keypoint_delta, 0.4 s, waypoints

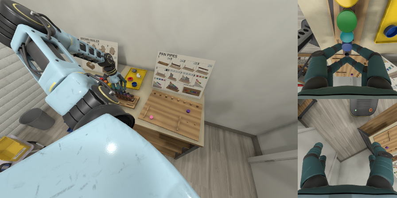R 409 252 -91, 0 100 0, -61 0 79, 112, tips 19 -66 131, 19 66 131, -19 66 131, -19 -66 131. L -188 520 485, 25 96 -9, 33 0 94, 18, tips 18 16 130, 19 -18 131, -19 -5 126, -19 5 126. Base. Head 52 53. Camera 658, 0 80 61, 100 0 0

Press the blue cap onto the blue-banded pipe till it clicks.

R500500499 L502519498495499486505500515t500472485i500543471m500528478r500472478 B500500500 E499500
